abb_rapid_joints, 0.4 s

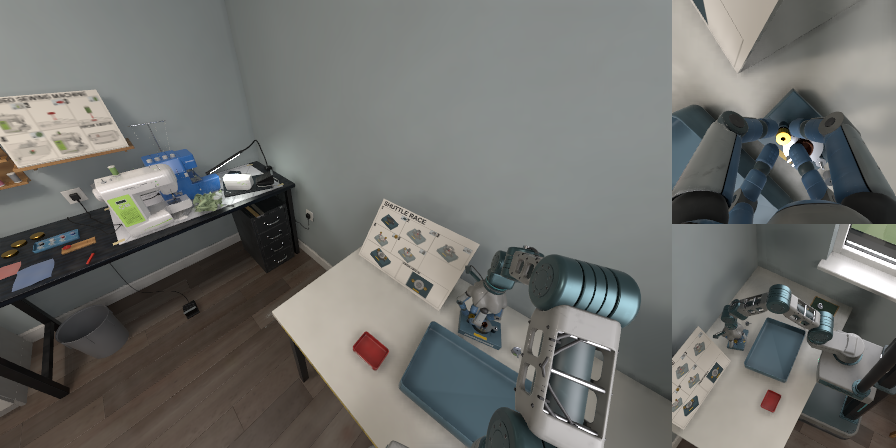R joints -8 -8 43 91 0 46 93, 642 143 822, 0 0 -100, 22 -98 0, 26, tips 0 -23 157, 22 0 158, 0 22 157, -22 0 158. Torso joints 581. Base. Camera 4 221 1565, 58 53 -62, 67 -74 0
MoveAbsJ [-8.1,-7.8,43.1,91.4,-0.2,45.5,93.3], vmax, fine, tool0;
g_MoveTo 26.0;
Set_thumb [0.0,-22.8,157.0];
Set_index [22.2,0.0,157.7];
Set_middle [0.0,22.2,157.2];
Set_ring [-22.1,0.0,157.6];
Set_torso [580.6];
Set_base [0.0,0.0,0.0];

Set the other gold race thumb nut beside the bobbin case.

MoveAbsJ [-13.3,-0.6,43.2,92.2,-0.3,44.6,146.0], vmax, fine, tool0;
g_MoveTo 21.7;
Set_thumb [0.0,-18.8,157.0];
Set_index [17.2,0.0,157.7];
Set_middle [0.0,18.2,157.2];
Set_ring [-17.1,0.0,157.6];
